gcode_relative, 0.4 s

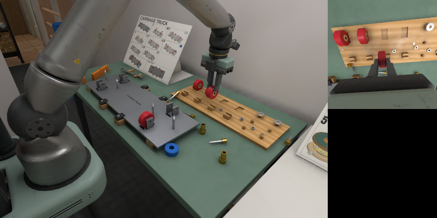R 612 -44 73, 1 0 -100, 2 -100 0, 22. Base. Camera 27 -465 423, 53 65 -55, 78 -62 1

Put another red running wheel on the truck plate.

G91 G1 X-87.3 Y18.0 Z21.6 A0.0 B0.0 C0.0 S12.5
